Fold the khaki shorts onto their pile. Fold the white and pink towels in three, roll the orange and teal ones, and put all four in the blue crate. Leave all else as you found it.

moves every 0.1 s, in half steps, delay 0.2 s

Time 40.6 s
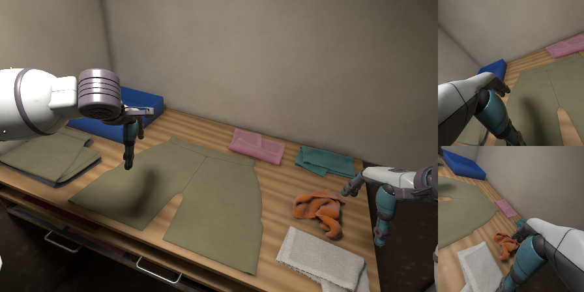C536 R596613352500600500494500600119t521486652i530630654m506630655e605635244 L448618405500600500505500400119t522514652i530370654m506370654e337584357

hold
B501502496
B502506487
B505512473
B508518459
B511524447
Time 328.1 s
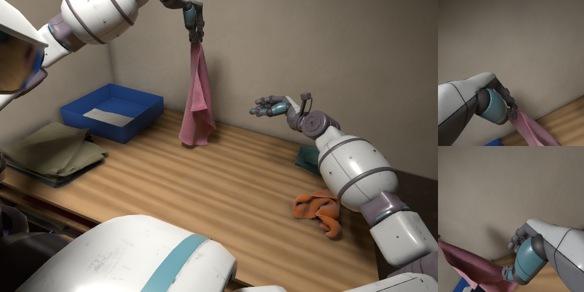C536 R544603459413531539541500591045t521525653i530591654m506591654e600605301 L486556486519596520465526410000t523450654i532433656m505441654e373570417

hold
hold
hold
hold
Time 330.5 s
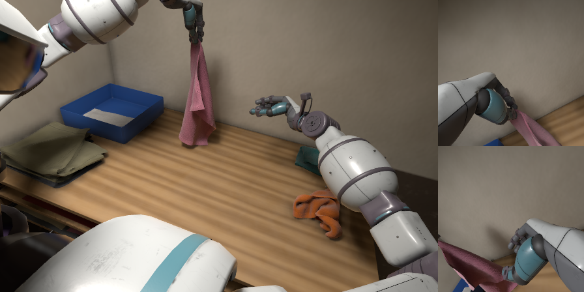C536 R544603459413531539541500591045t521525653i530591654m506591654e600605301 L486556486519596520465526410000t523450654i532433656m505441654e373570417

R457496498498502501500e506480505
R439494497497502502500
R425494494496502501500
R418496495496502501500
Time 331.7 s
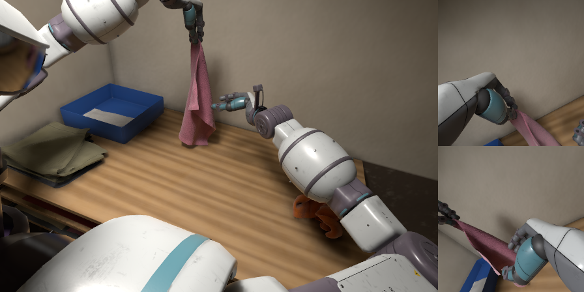C536 R510602459414531541544505589045t521525653i530591654m506591654e596606311 L486556486519596520465526410000t523450654i532433656m505441654e373570417

R464508515
R466510514
R470512514
R472512512
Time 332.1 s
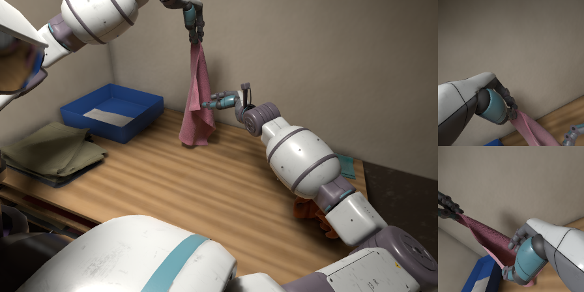C536 R502602462414531541544505590045t521525653i530591654m506591654e591609317 L486556486519596520465526410000t523450654i532433656m505441654e373570417

R475512513
R479512512
R485514510
R490512507
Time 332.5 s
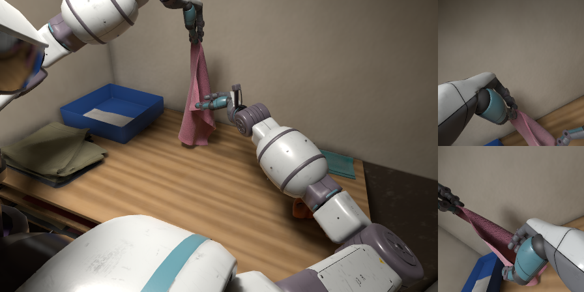C536 R497605465414531541544505590045t521525653i530591654m506591654e587613321 L486556486519596520465526410000t523450654i532433656m505441654e373570417

R493510505
R498506504
hold
hold
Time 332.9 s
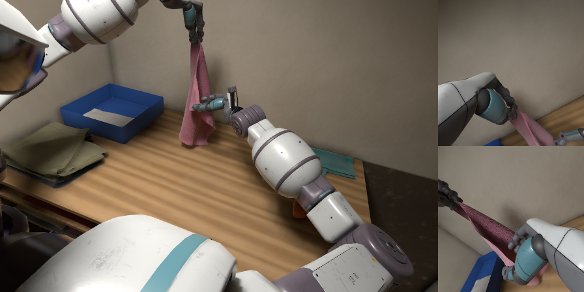C536 R494607466414530541544505590045t521525653i530591654m506591654e584615322 L486556486519596520465526410000t523450654i532433656m505441654e373570417

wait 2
R495498496t500501500i500499500m500499500
R491496494t500504500i500495500m500496500
R487496495e500496503
R488496496i500495500m500496500e501494504
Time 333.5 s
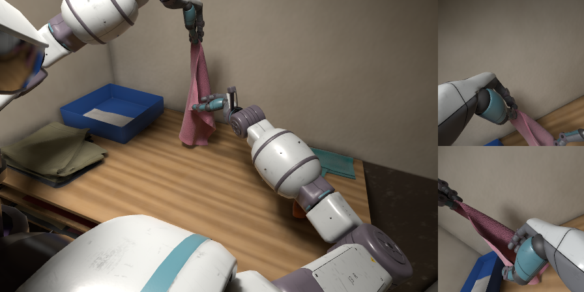C536 R494607466414530541544505589044t521526653i530591654m506590654e584616322 L486556486519596520465526410000t523450654i532433656m505441654e373570417

R493496497t500503500i500495500m500496500e500498503
Ri500495500m500496500e500502500
Rt500503500i500495500m500496500
Rt500503500i500495500m500496500
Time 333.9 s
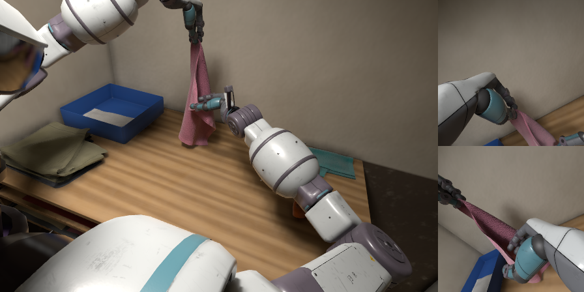C536 R492607465414531541544505589036t522529653i530585655m506586654e584615323 L486556486519596520465526410000t523450654i532433656m505441654e373570417

Ri500495500m500496500
Rt500503500i500495500m500496500
Rt500503500i500495500m500496500
Rt500503500i500495500m500496500
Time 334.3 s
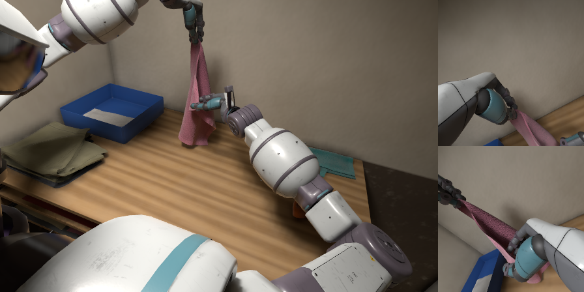C536 R492607465414530541544505589026t522533653i530578655m506580654e584615323 L486556486519596520465526410000t523450654i532433656m505441654e373570417

Rt500504500i500495500m500496500
Ri500495500m500495500
Rt499504500i500495500m500495500
Rt499504500i500495500m500495500
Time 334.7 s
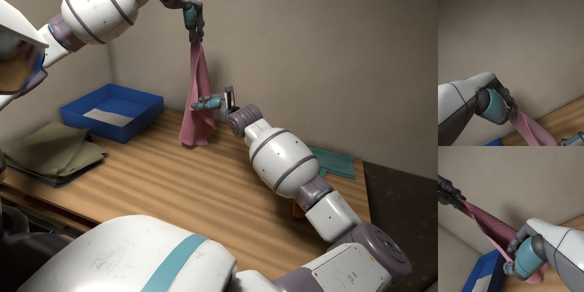C536 R492607465414530541544505589018t522536653i530573655m506576654e584615323 L486556486519596520465526410000t523450654i532433656m505441654e373570417

Ri500494500m500495500
Rt500504500i500494500m500495500
Rt500504500i500494499m500495500
Rt500504500i500495499m500495500
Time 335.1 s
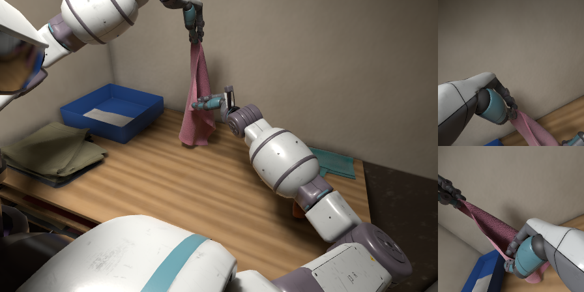C536 R492607465414530541544505589008t521540653i530567655m506570654e584615323 L486556486519596520465526410000t523450654i532433656m505441654e373570417

Rt500505500m500495500
Rt500505500m500495500
Rt500507500
Rt501509497i500493497m500497498
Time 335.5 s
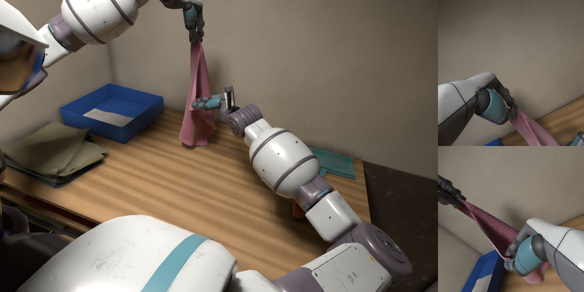C536 R492607465414530541544505589001t521543654i530563655m506564655e584615323 L486556486519596520465526410000t523450654i532433656m505441654e373570417

Rt502523492i499484494m500492496
Rt504535485i498476489m501488493
Rt504537484i498474488m501488494
hold
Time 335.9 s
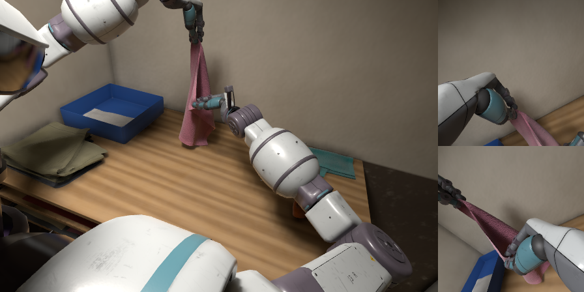C536 R492607465414530541544505589000t522545654i530563655m505561654e584615323 L486556486519596520465526410000t523450654i532433656m505441654e373570417

hold
hold
hold
hold
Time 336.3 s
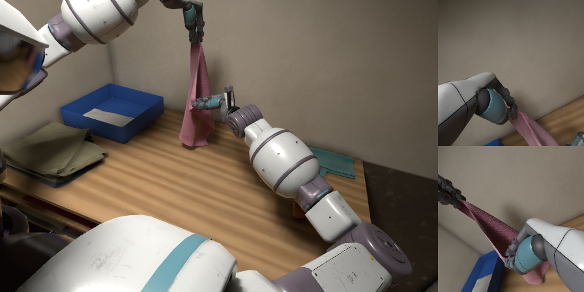C536 R492607465414530541544505589000t522546654i530562655m505558653e584615323 L486556486519596520465526410000t523450654i532433656m505441654e373570417

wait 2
R503500500500500497500
R506500501499500496500 L500500503
R512498504500498493500 L499502506
R518496504499498488500 L499502508
R525492507500498486500 L498504511
R529490509499498481500 L498504514502500499500
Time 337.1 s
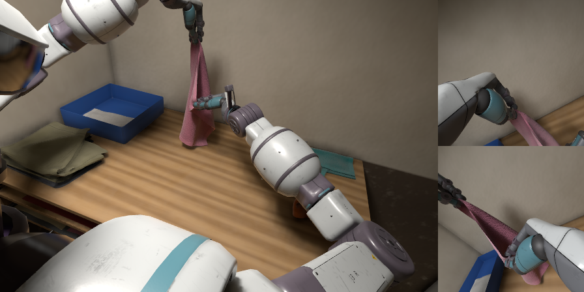C536 R493607466415533540544504590000t522546654i530562655m505558653e585614323 L486556487519596520465526410000t523450654i532433656m505441654e373570417

R535488512498498477500 L499506516
R539484514499498474500 L498506518503500500500
R543480516499498471500 L498508521504500499500
R543478516498498470500 L499508523
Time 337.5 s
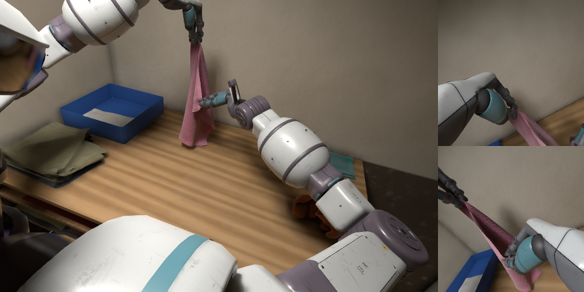C536 R499605468419544539543499590000t522546654i530562655m505558653e588606324 L486557490520596521465527410000t523450654i532433656m505441654e373571417

R543474516498498470500 L498508521503500498500
R542474517499500471500 L497504520
R543470516499500471500e506444513 L497506520503500498500
R543466516496500471500 L498504518503500498500
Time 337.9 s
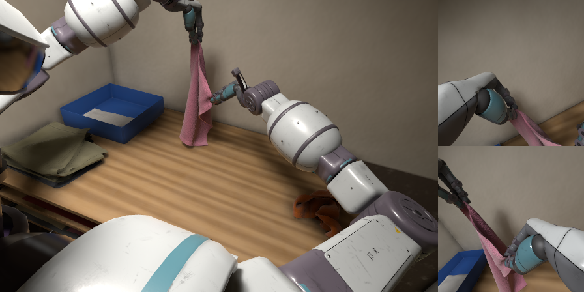C536 R507602471428558538541491591000t522546653i530562655m505557653e591594327 L486558494520595523465529411000t523450654i532433656m505441654e373572417

R543460516496502471500 L498504518504500499500
R539462517496502471500 L497506517504500499500
R537458518498502472500 L497508517503502498500
R533456519498502472500 L497506517503502498500e494500499
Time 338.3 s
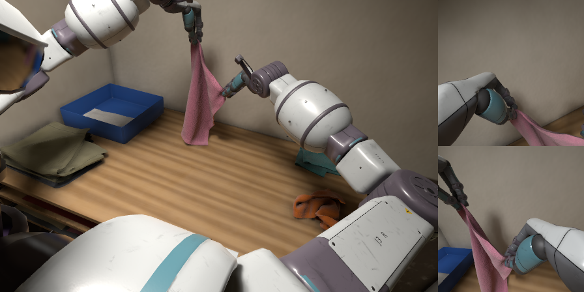C536 R517596474442572537539484591000t522546653i530562655m505557653e591583329 L485559498522594525465531412000t523450654i532433656m505441654e373573417

R528458522498502472500 L497506517
R522456524499502471500 L498504518504500499500
R517456524500504473500 L498506518
R513456525499504474500e481450528 L498506518503502500500
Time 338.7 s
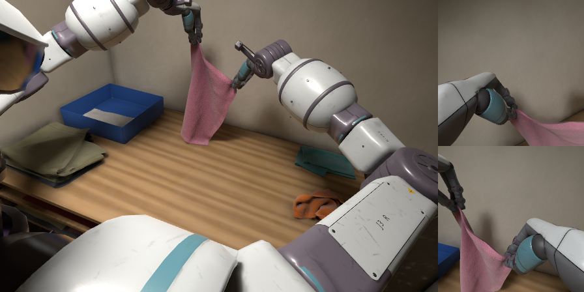C536 R525588478458583537536478591000t522546653i530562655m505558653e590574334 L485561502522594527465533413000t523450654i532433656m505441654e372573417

R514454527499504474500e478446528 L498504518503502500500
R513450525500504473500 L497506517
R512452524499506474500 L499504516503500498500
R509456523500506476500 L499506516
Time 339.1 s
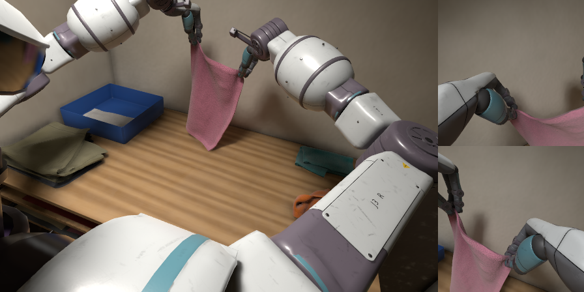C536 R530578484478590537533471590000t522546653i530563655m505558653e586564339 L484562506522593528464535414000t523450654i532433656m505441654e373574417

R508462521501506480500 L498506514503500500500
R506468518500506483500 L498504511
R505472514501504487500 L501502509503500500500
R503478510502502489500 L500500507
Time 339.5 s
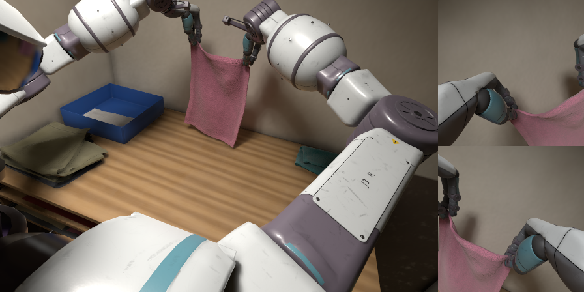C536 R533569489495593537531466589000t522546653i530562655m505558653e580556345 L484563510523593530464537414000t523450654i532433656m505441654e373574417

R502484506501502492500
R501490504501502494500
L501500502
hold
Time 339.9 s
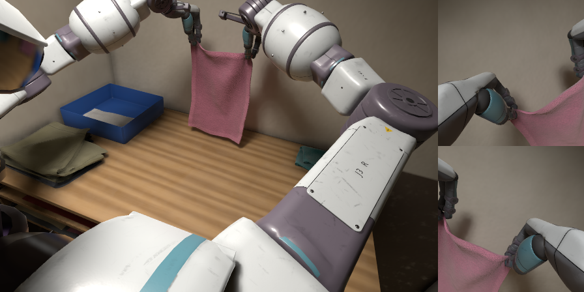C536 R534564491503592538530463588000t522546653i530562655m505558653e577552347 L484564511523592531464537415000t523450654i532433656m505441654e374575417

hold
hold
hold
hold
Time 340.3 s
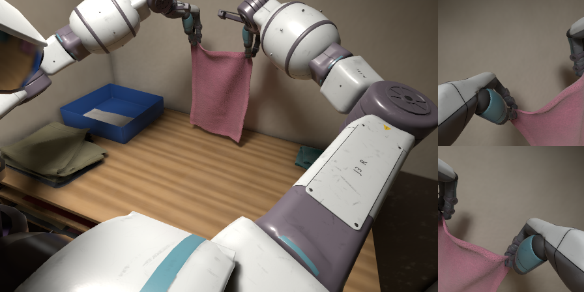C536 R534564492504592538531463588000t522546653i530562655m505558653e577552348 L484564511523592531464538415000t523450654i532433656m505441654e374575417

hold
hold
hold
hold
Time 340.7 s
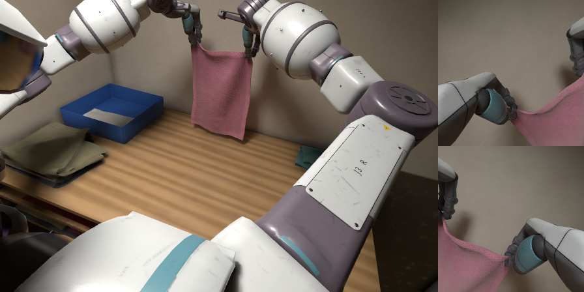C536 R534564492504592538531462588000t522546653i530562655m505558653e577552348 L484564511523592531464538415000t523450654i532433656m505441654e374575417

hold
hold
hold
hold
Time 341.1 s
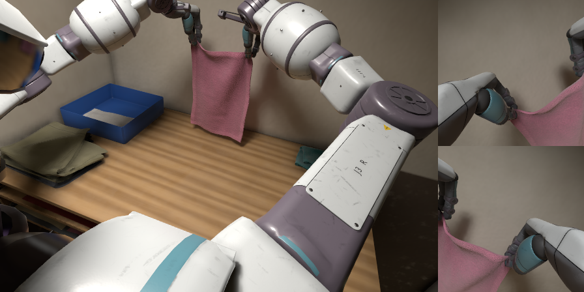C536 R534564492504592538531462588000t522546653i530562655m505558653e577552348 L484564511523592531464538415000t523450654i532433656m505441654e374575417

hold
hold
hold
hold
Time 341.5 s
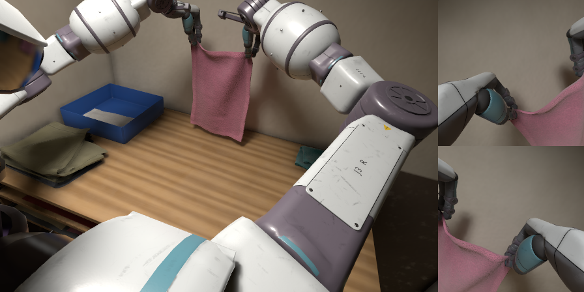C536 R534564492504592538531462588000t522546653i530562655m505558653e577552348 L484564511523592531464538415000t523450654i532433656m505441654e374575417

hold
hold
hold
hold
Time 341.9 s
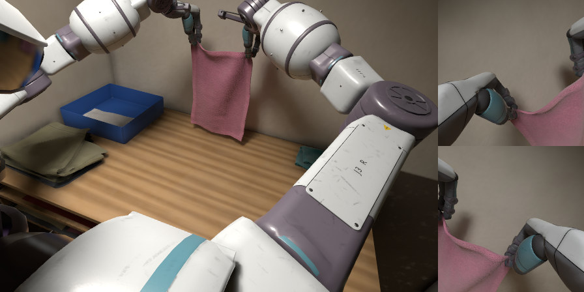C536 R534564492504592538531462588000t522546653i530562655m505558653e577552348 L484564511523592531464538415000t523450654i532433656m505441654e374575417

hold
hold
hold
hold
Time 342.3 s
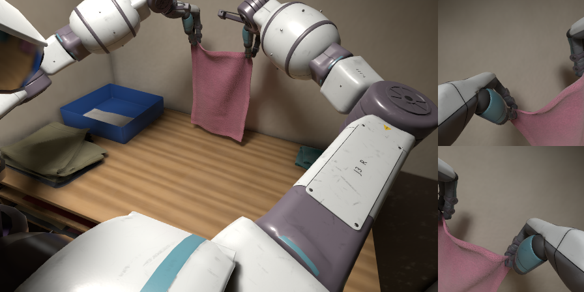C536 R534564492504592538531462588000t522546653i530562655m505558653e577552348 L484564511523592531464538415000t523450654i532433656m505441654e374575417

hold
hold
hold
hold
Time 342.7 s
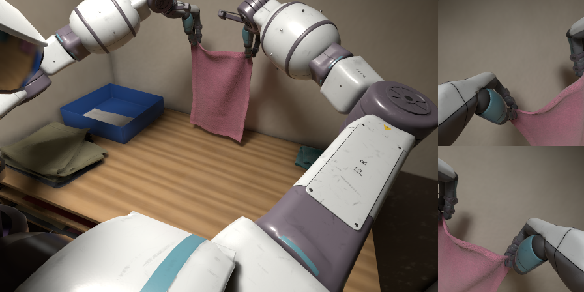C536 R534564492504592538531462588000t522546653i530562655m505558653e577552348 L484564511523592531464538415000t523450654i532433656m505441654e374575417

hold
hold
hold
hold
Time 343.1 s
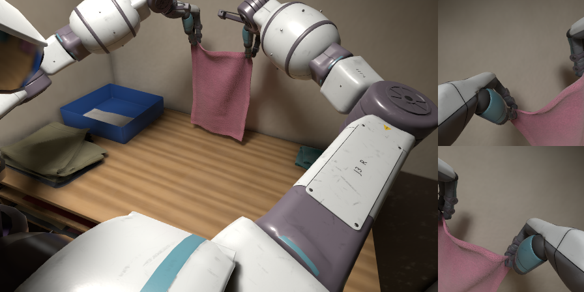C536 R534564492504592538531462588000t522546653i530562655m505558653e577552348 L484564511523592531464538415000t523450654i532433656m505441654e374575417

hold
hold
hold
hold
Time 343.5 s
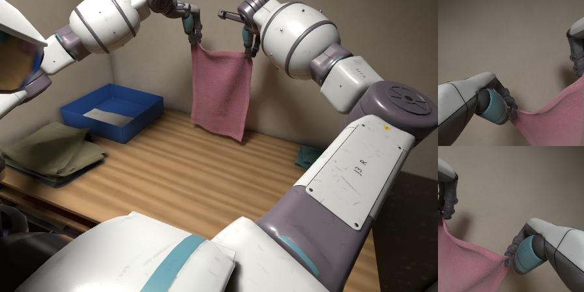C536 R534564492504592538531462588000t522546653i530562655m505558653e577552348 L484564511523592531464538415000t523450654i532433656m505441654e374575417

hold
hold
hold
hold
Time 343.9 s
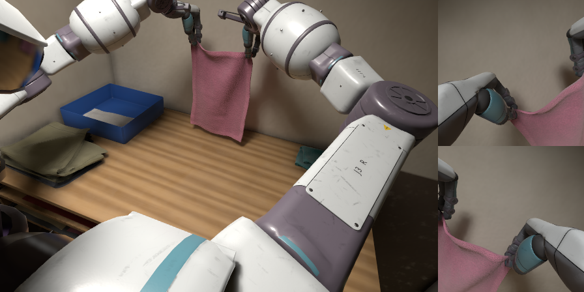C536 R534564492504592538531462588000t522546653i530562655m505558653e577552348 L484564511523592531464538415000t523450654i532433656m505441654e374575417

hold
L499500498
R499502498 L499502498
R499506496 L498506497
R497514492499500498500e507498493 L495514493501500502500
R495520489 L492520489
R492524481499502498500 L490526483500500503500
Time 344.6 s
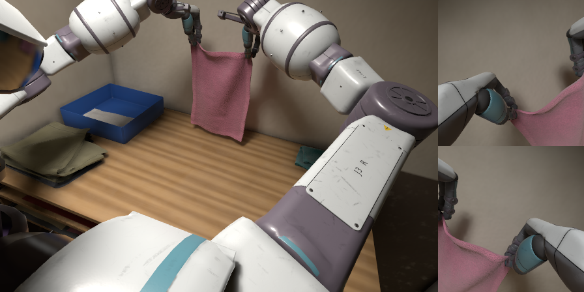C536 R534564491504592538531462588000t522546653i530562655m505558653e577552348 L484564511523592531464538415000t523450654i532433656m505441654e373575417

R491528477499502498500 L489528478
R489532471 L489534471e470516492
R487536468 L487534468
R486534463 L485532464
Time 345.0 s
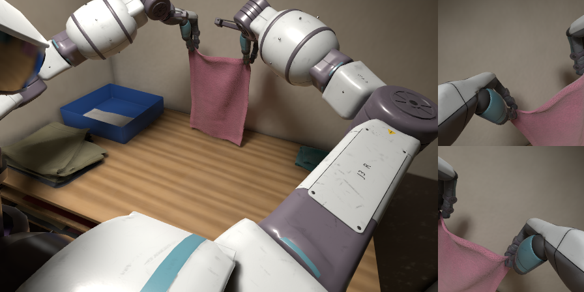C536 R533569488505592538531462587000t522546653i530562655m505558653e579553346 L482569508521593531463537415000t523450654i532433656m505441654e370578416

R486532463 L486534463500500500500
R485534464e516512481 L486534466
R486534466e514510482 L487534465
R486534466e514510482 L486534466
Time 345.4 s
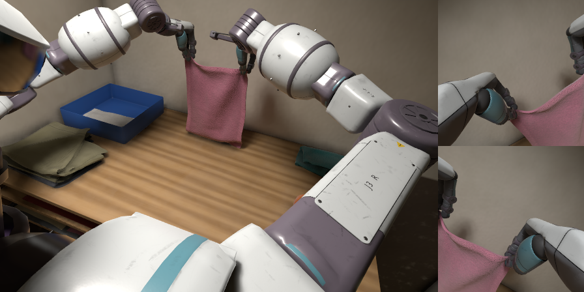C536 R530576480506592538531462587000t522546653i530562655m505558653e583558342 L479577500521592532463538415000t523450654i532433656m505441654e362583413

R486538466 L487538465497500502500
R487538468496500501500 L487536468
R487534468 L488534469496500501500
R487536468496500501500 L487538468496500501500
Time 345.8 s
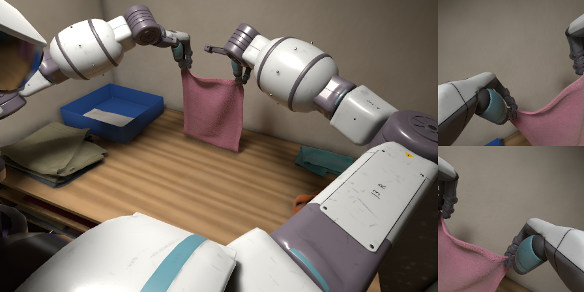C536 R527583474506592538531462587000t522546653i530562655m505558653e587560338 L477583494521592532463538415000t523450654i532433656m505441654e356587411

R487536468496500501500 L487536468497500502500
R487536468494500502500 L487536468495500503500
R487536468494500502500e509508489 L488536469494500502500
R488538469494500502500e509508489 L488536469494500502500e477506489
